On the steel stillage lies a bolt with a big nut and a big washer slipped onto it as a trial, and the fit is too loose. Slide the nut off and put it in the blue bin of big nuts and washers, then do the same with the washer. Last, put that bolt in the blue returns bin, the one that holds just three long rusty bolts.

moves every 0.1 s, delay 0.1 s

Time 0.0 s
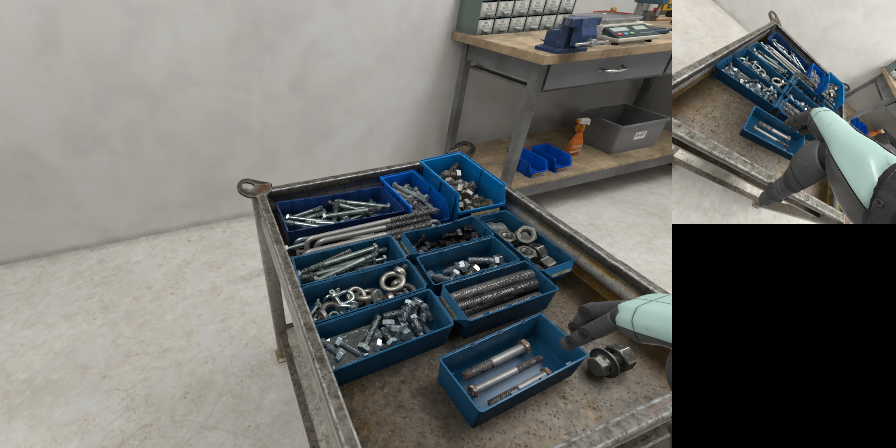C536 R570588299500600500466500594096t515488623i521606624m504606625r487607622l472604602e636479219

hold
Rm500498500
Ri498500500m500481499r500489501l500498501
Ri496500500m500456485r500458494l502476507
Ri495500500m502445462r502437467l506446496
Rm502459456r503449447l507439468
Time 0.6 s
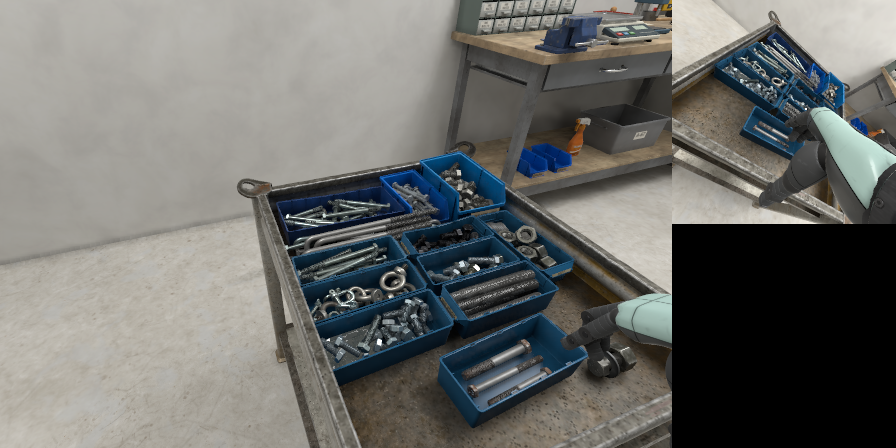C536 R570588299500600500466500594086t515488623i518605624m504572617r487577620l473589608e636479219

Ri498500500m502482469r502477457l505461455
Rl501489465
Rm500499494r500500496l500500486
Rt500501500i500499500m500500495r500501495l500501493
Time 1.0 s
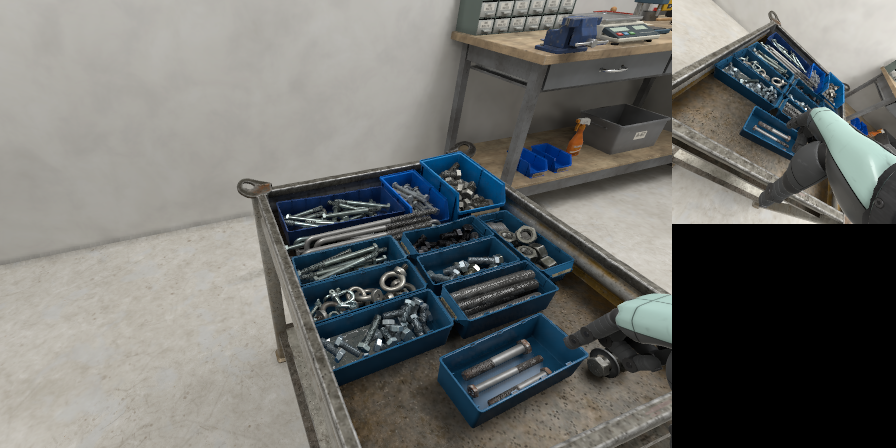C536 R570588299500600500466500594071t515488623i516605624m506543578r490540571l478538564e636479219

R504502504t500512501i500489501
R511505510500500499500t500514501i500488501
R521509518t500507502i500493502
R529512526501500498500t500518501i500482501m500500498r500500497l501501498
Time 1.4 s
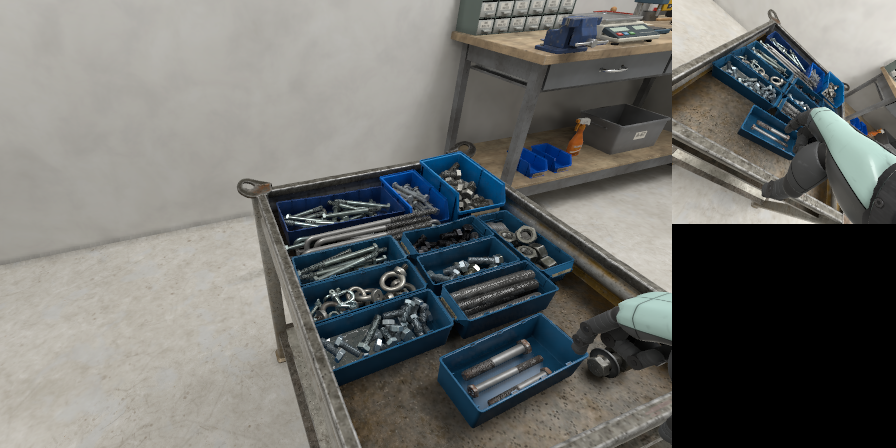C536 R572589301501600500466500594054t515500624i516594625m506543574r490540566l478539559e636479220

R537516533501500497500t500506500i500493500m501500500r500500499l501500500
R542518538501500497500t501518499i501483499m500500498r500500498l501500499
R546520541501500496500t500495499i500506499m500500501r500500501l500500501
R547520542502500497500l500500501
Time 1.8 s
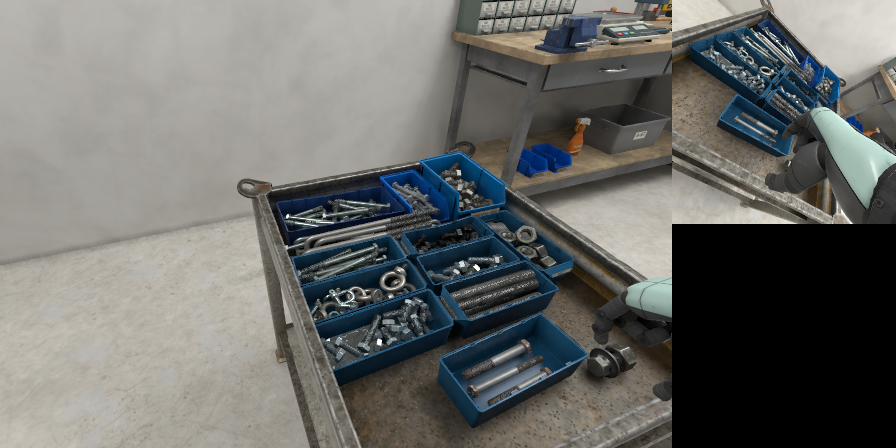C536 R585594312504600501466500594034t516513625i516580626m506543573r490540565l479539558e636479226

R547521542502500496500
R548520542
R547521542501500496500
R548520542501500497500
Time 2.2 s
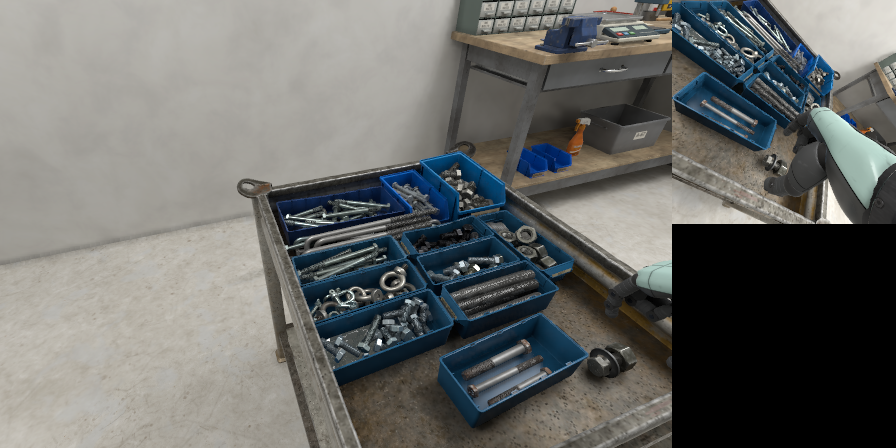C536 R601601326507600503466500594047t515504625i515589625m506543574r490540566l479539559e637481237

R545523541502500496500
R545528539
R536536532501501497500
R528544524
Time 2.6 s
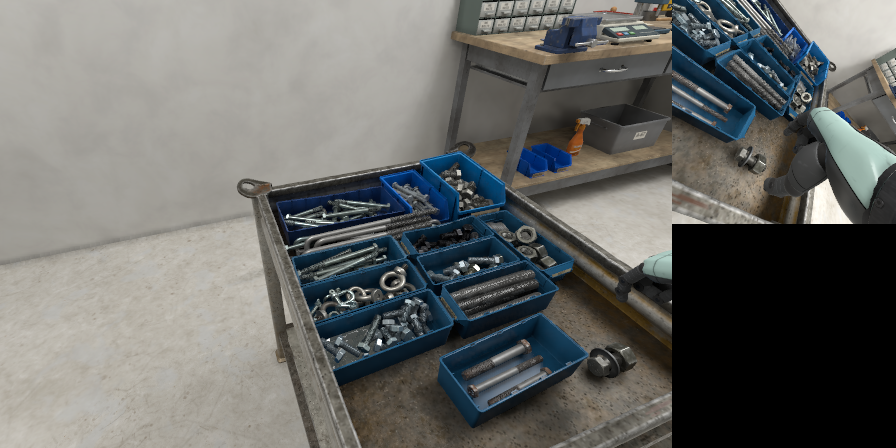C536 R616609340511599504466500594047t515504625i515589625m506543574r490540566l479539559e640485251

R515545514
R509541507501500499500
R502529503
R500517501
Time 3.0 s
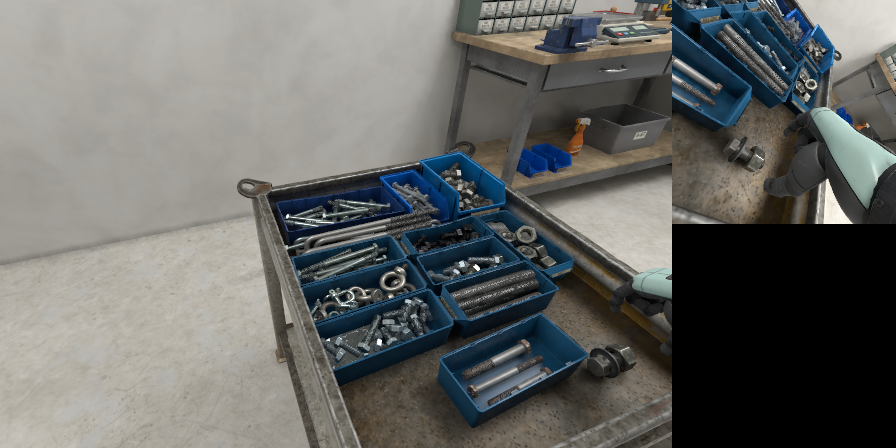C536 R622624345513599504467501594047t515504625i515589625m506543574r490540566l479539559e636494261

hold
hold
hold
R499508498t500504500i500495500
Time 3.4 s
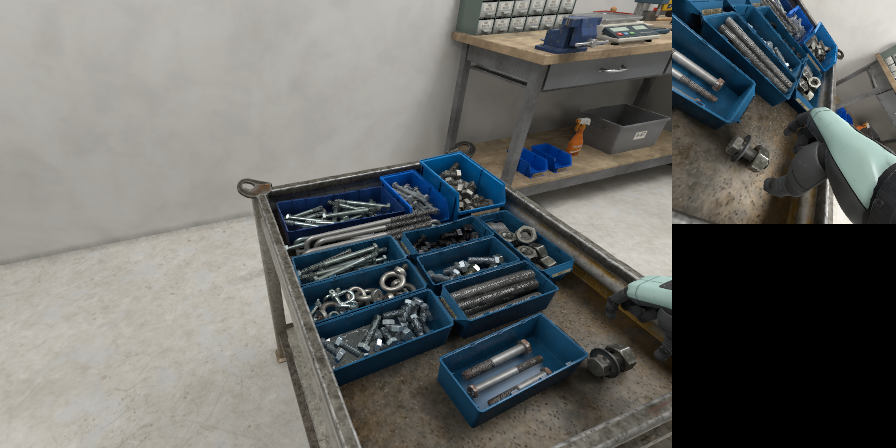C536 R622626345513599505467500594047t515504625i515589625m506543574r490540566l479539559e633498262

R498518496
R498527496t500504500i500495500
R499529497t500504500i500495500
R499527498i500495500
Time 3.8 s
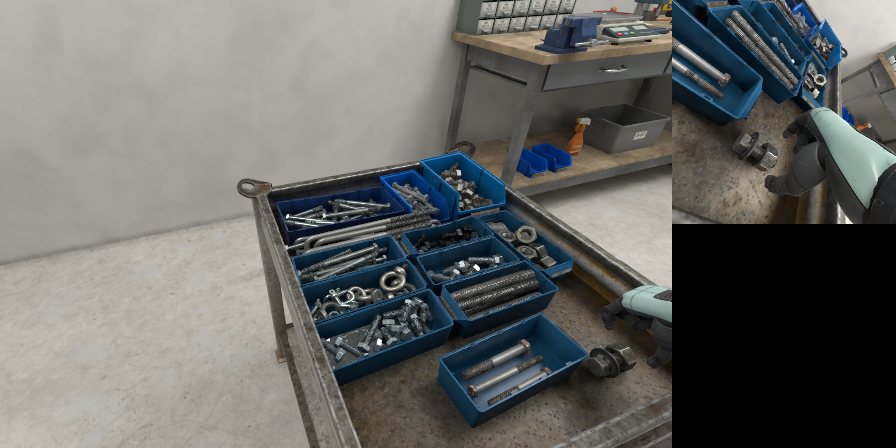C536 R621632344513599505466500594041t515508625i516584625m506543574r490540566l479539559e629501263

R499523499t500503500i500495500
R499515499t500503500i500495500
Rt500503500i500495500
Rt500504500i500495500
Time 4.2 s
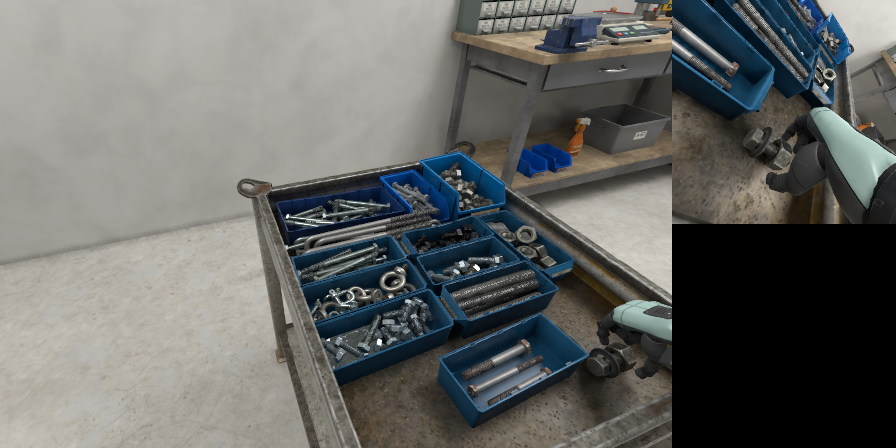C536 R621639344513599505467500594033t515512625i516577625m506543574r490540566l479539559e624508264

Rt500504500i500495500
Rt500504500i499495500
Rt500505500i499495500
Rt500500499i500495500
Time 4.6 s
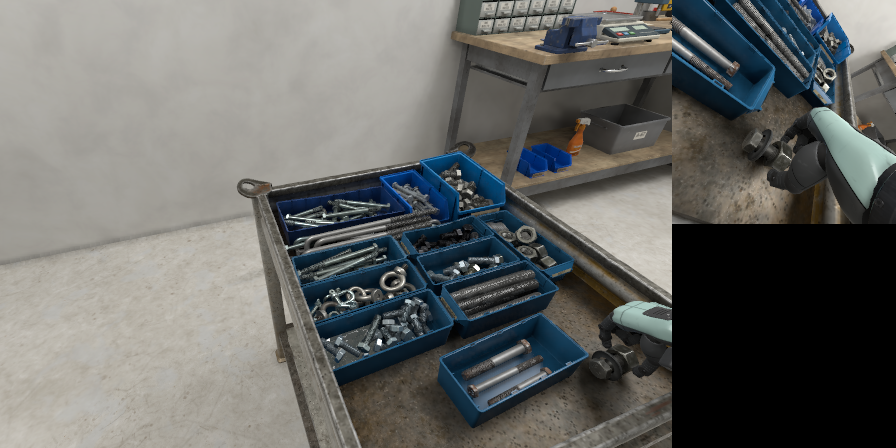C536 R621639344513599505467500594027t515516625i515571625m506543574r490540566l479539559e624508264

Rt500499500i500497500
Rt500508499i501492498l500500499
Rt501517497i502486496m500500497r500500497l500500498
Rt502524495i503482494l501500497
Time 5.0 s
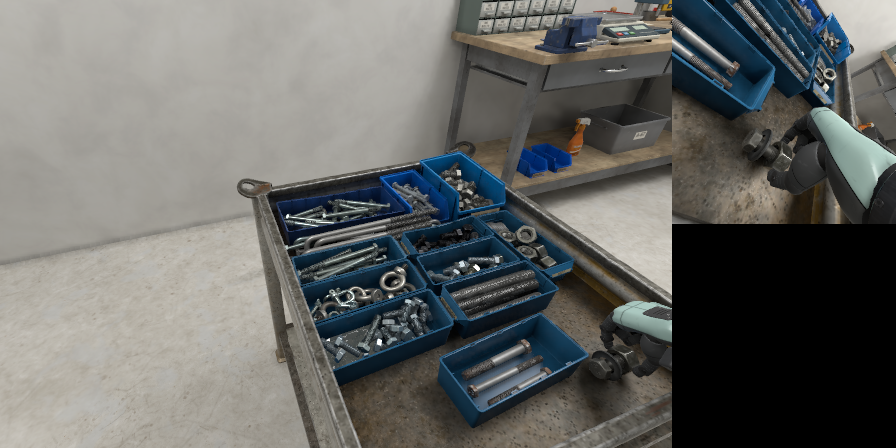C536 R621639344513599505467500594025t515516624i515568625m506543574r490540566l479539559e624508264

Rt502522496m500500497r500500497
Ri502481494m500500497r500500497l501501497
Rm500500497
R503499501501500498500m500500497r500500497l500500498
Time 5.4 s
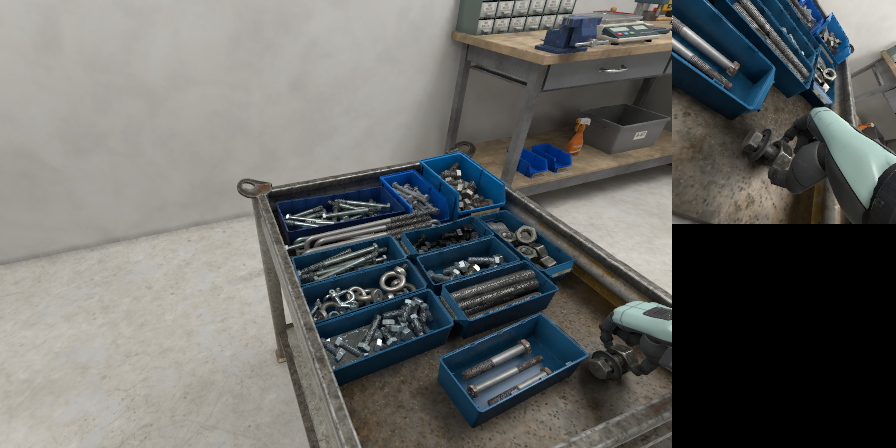C536 R621639344513599505467500594023t515518624i515568625m506544569r490540562l479540555e624508264

R508499503502500494500m500500497r500501497l500500498
R513498505503500492500
R517498507503500492500m500500497r500501497l500501498
R520497507
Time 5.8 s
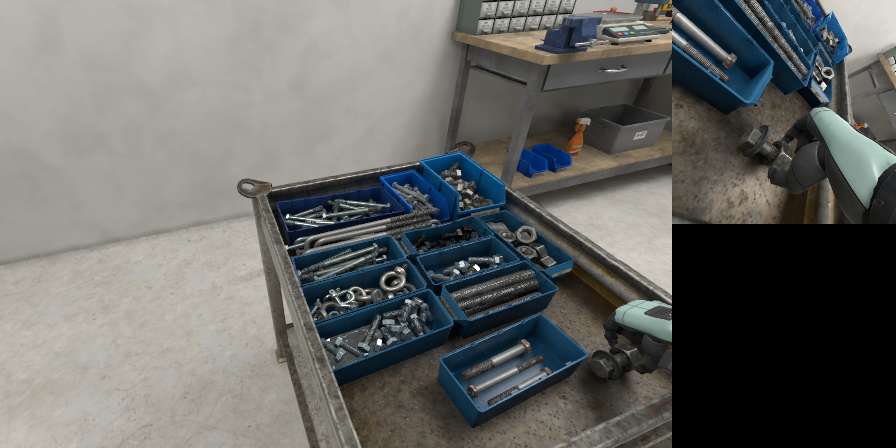C536 R624639345519598507466500594023t516518624i515568625m506544566r490541559l479540553e621509262

R521498507
R522498508m500501498r500501499l500501499
R520498507
R516498506
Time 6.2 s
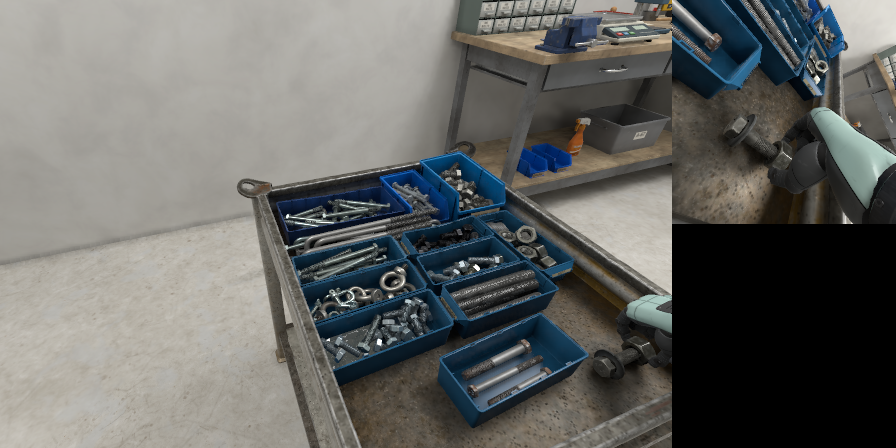C536 R631639347522597508466500594023t516518624i515568625m506544563r490542557l478541551e622510264

R509499503
hold
hold
hold
R498489504
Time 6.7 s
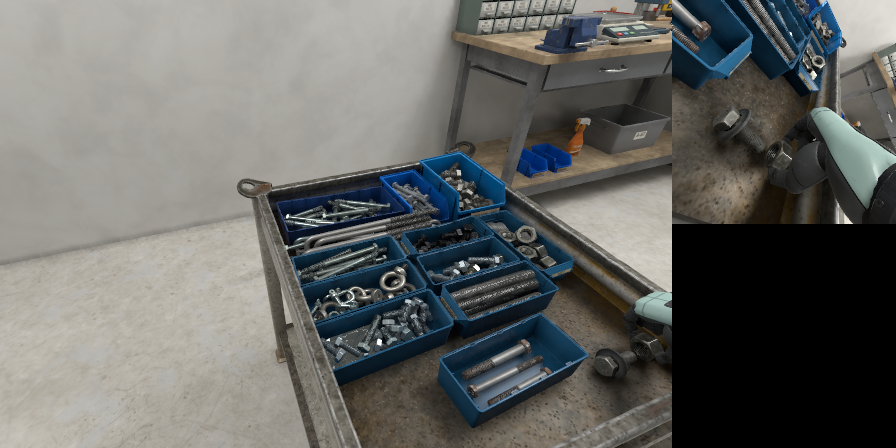C536 R634639349522597508466500594023t516518624i515568625m506545563r490542556l478541551e624509266

R496478509
R493464515
R490458520
R484458530498500500500t500521495r499501499
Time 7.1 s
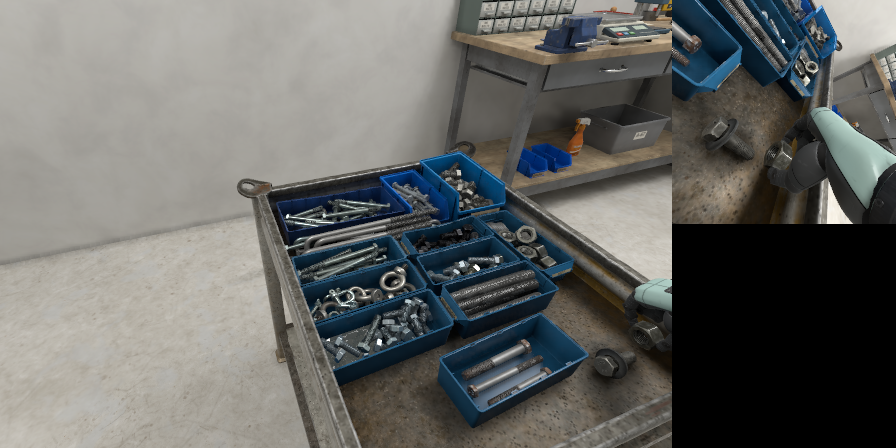C536 R633631352522597508466500594023t516518624i515568625m506545563r490542556l478541551e628505266

R480464540497500501500
R476475550495500502500
R474485555494500503500e545514544
R472493558493500504500e539527548
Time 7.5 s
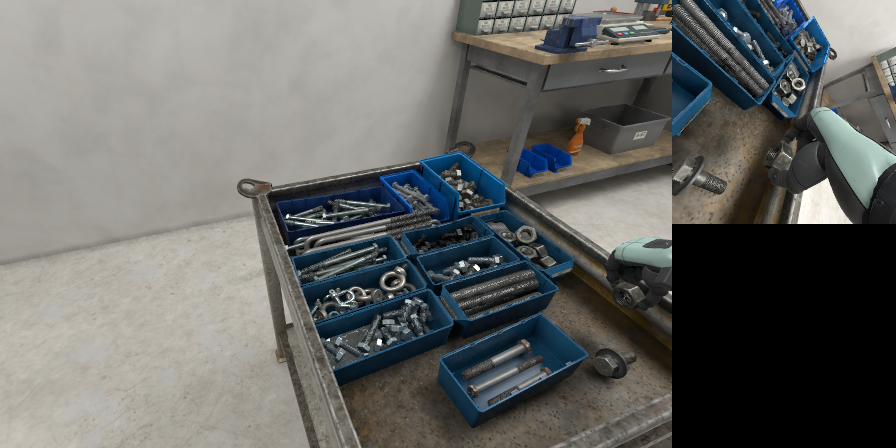C536 R626620365521598504466503594023t515518624i515568625m506545563r489543556l478542551e641499271

R472496558493500504500e531538547
R471498558494500504500e522547543
R471499558494500504500
R474505553495500504500
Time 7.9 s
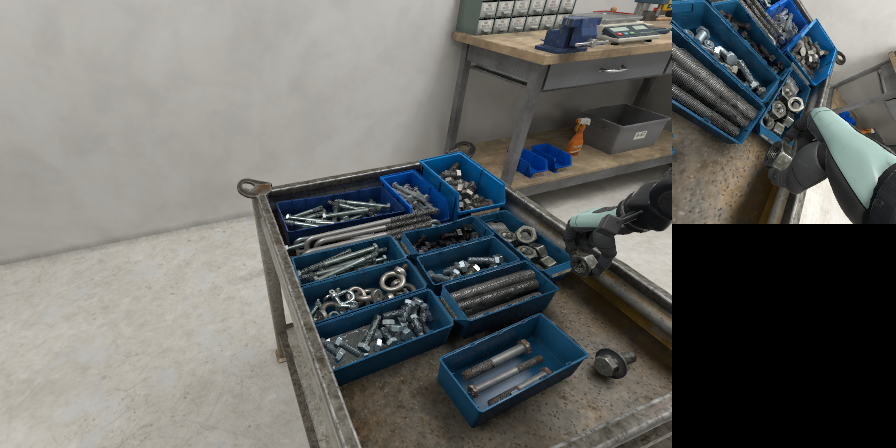C536 R616619384518598496466510594023t515518624i515568625m506545563r489543556l478542551e652510287

R478512546495500503500
R485519531
R491522518
R496521508
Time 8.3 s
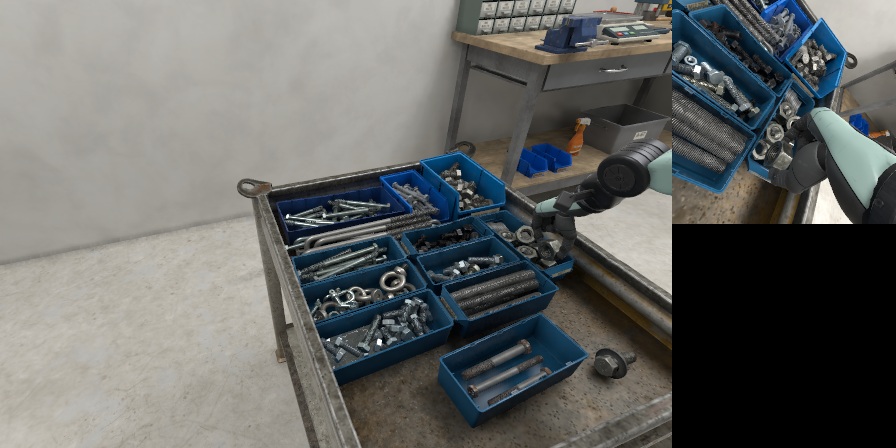C536 R609624398515598490466515593023t515519624i515569625m506545563r489543556l478542551e653532297

R498519503
R500513501
hold
hold
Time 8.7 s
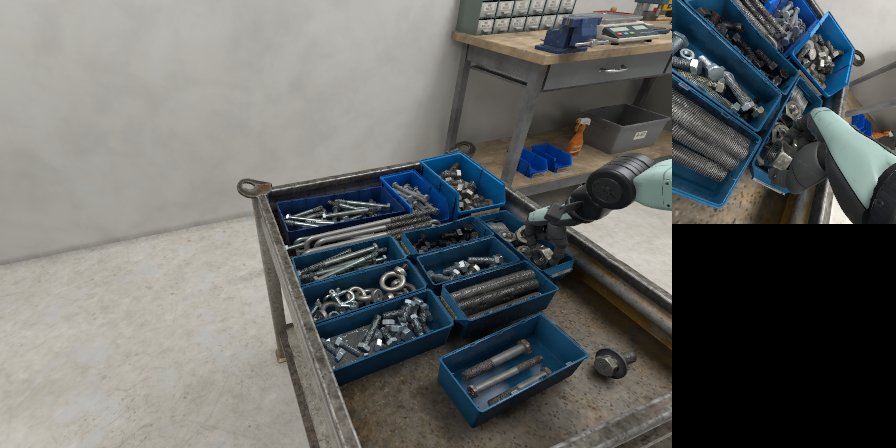C536 R608630399515598491466514593023t515518624i515568625m506545563r489543556l478542551e652539299

hold
R500500500500501501500t501511499i502490498
R500500500499501502500t499500500i500499500
Rt500498500i500502500
R501499500499500502500t500496500i500504500
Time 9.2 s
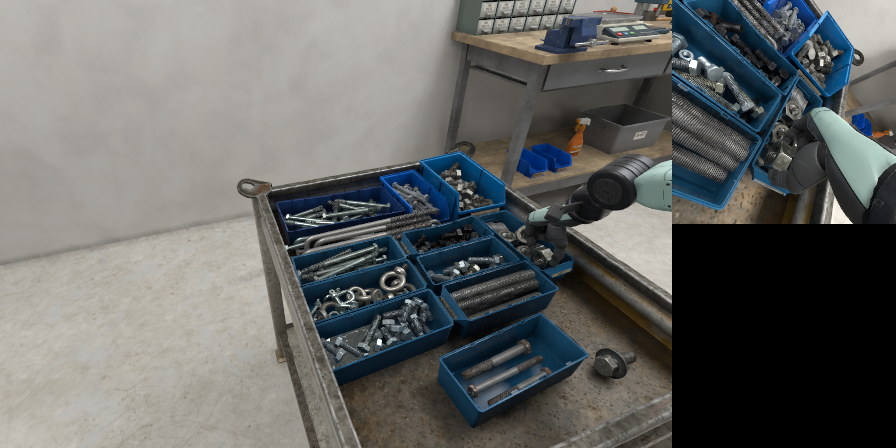C536 R608630399514599490466514593025t514517624i515569625m506545563r489543556l478542551e652539299

R500490500t501494500i500510500m500499503r500499502l500499501
R501480497t501494500i500510500m500499506r501497503l500499503
R504475484500500502500t500498500i500507500r500498506
R509477469501500504500t500502500i500502500m500500506r500499504l501498506
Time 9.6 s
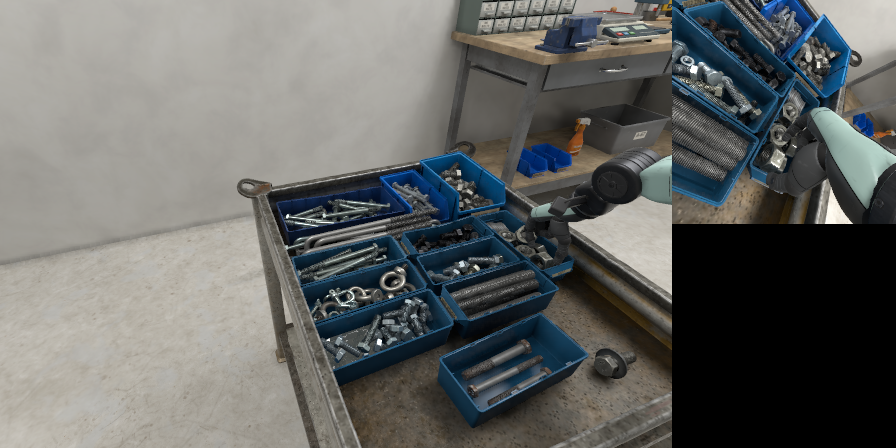C536 R608626398512599490466514593036t515510624i515579625m506543567r490541558l478541553e653537299

R515484454501500506500m500500506l501500503
R517492445501499508500r500500502l500500503
R519497441501499508500r500500502l500500502
R519500439501499509500r500500502l501499503
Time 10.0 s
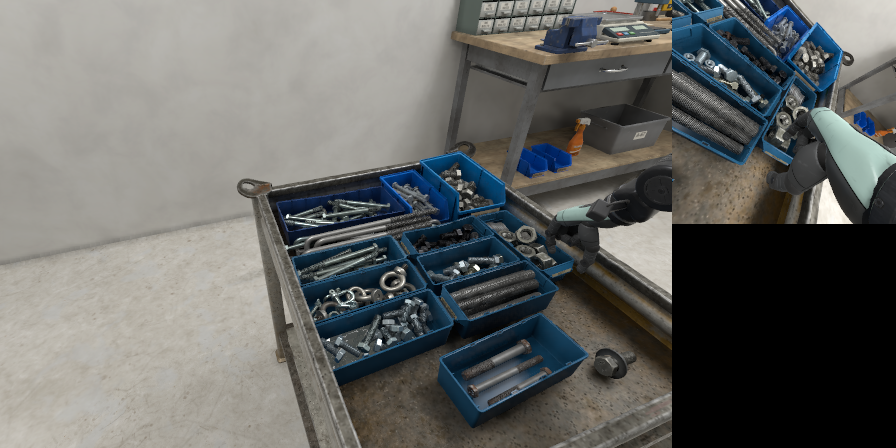C536 R613621384505600492465510593034t515513624i515580625m506543573r490540562l478540557e658517293

R518500438501500509500r500500502l501500501
R519501438500500510500r500500502l501500501
R518501438500500510500r500500502
R519503440500500509500
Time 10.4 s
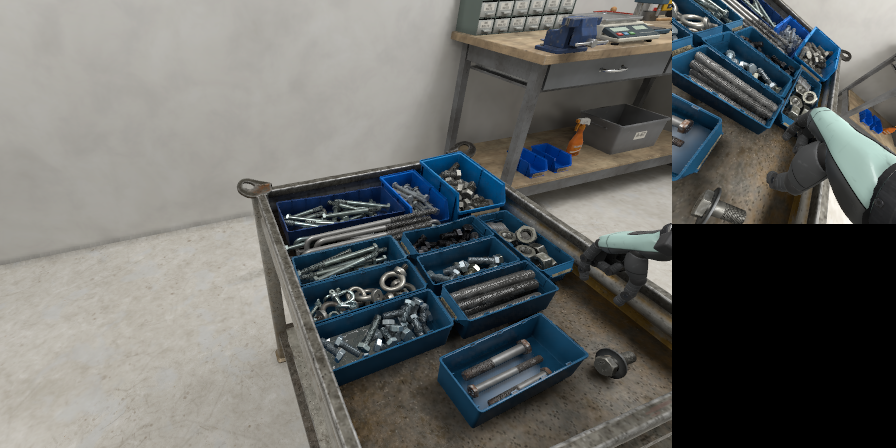C536 R619621364494600494464504593034t515513624i515580625m506543574r490540565l479539559e666501285

R516511447500500508500
R513520456500500507500
R509527472
R504527486
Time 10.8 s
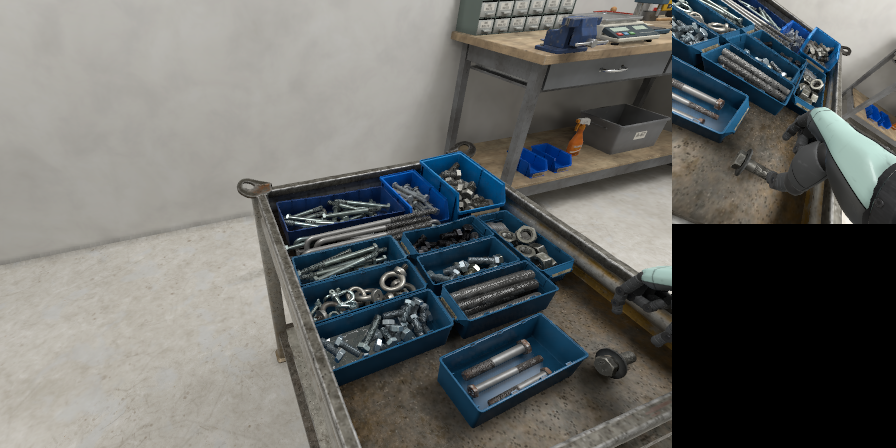C536 R624625346485599494464500593034t515513624i515580625m506543574r490540566l479539560e673495281

R501520496
hold
hold
R500501500
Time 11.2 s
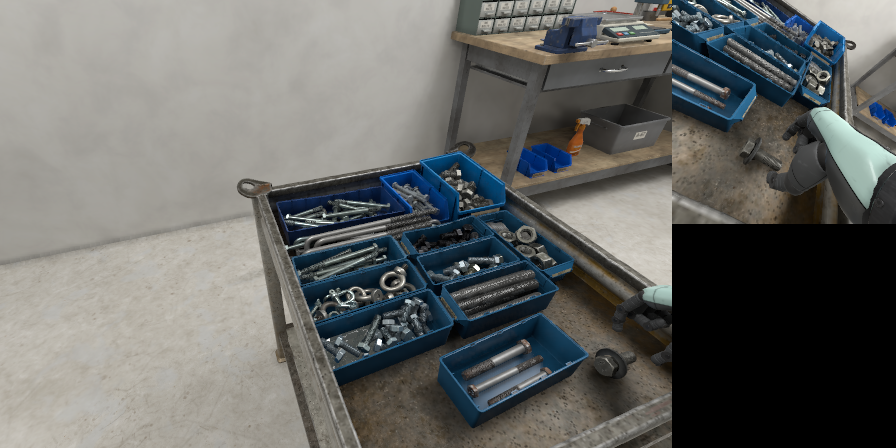C536 R624631344484599494464500593034t515513624i515580625m506543574r490540566l479539560e673498284

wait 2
R502508501t500505500i500495500
R503516501500499500500
R504524502t500505500i500495500
R503526501t500504500i500495500
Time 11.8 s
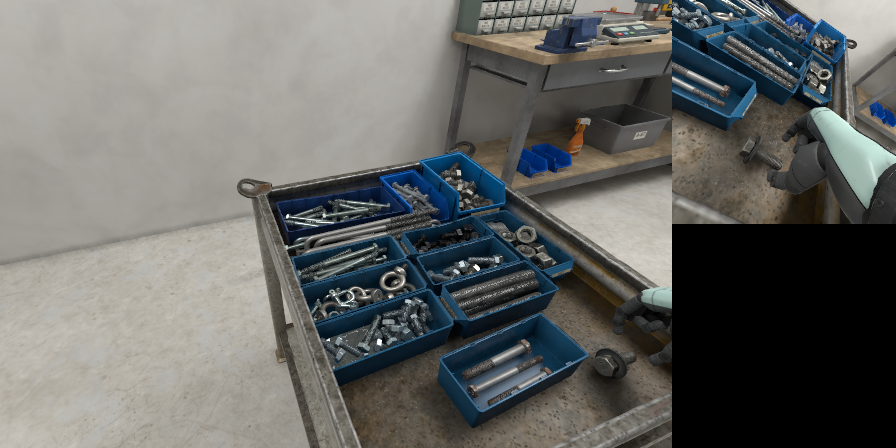C536 R625633344484599494464500593029t515516624i515576625m506543574r490540566l479539560e673500285

R502525501t500504500i500495500
R501520501t500504500i500495500
R500513500t500504500i500495500m500500501
Rt500504500i500495500
